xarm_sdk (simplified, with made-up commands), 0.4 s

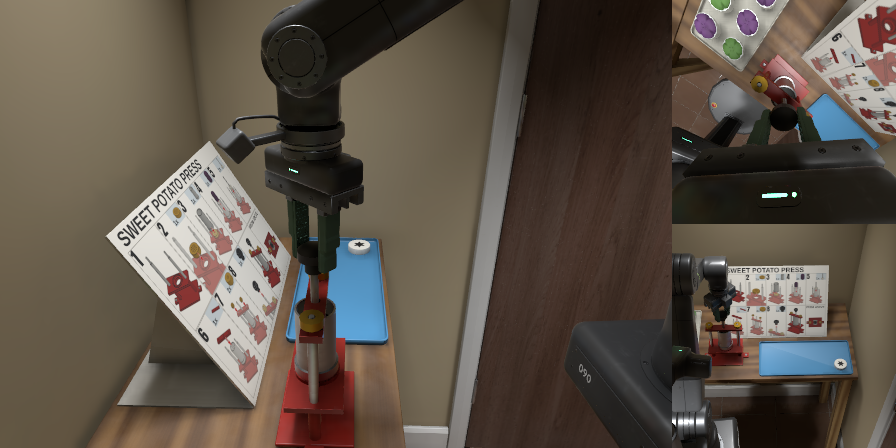R 515 -106 243, 0 0 -100, 65 -76 0, 36. Base. Camera 512 359 498, -4 -90 -43, -100 5 0
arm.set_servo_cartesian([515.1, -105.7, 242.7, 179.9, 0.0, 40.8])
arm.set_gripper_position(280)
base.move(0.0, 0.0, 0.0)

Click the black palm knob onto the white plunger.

arm.set_servo_cartesian([515.1, -105.6, 242.1, 179.9, -0.1, 40.8])
arm.set_gripper_position(388)
base.move(0.0, 0.1, 0.0)
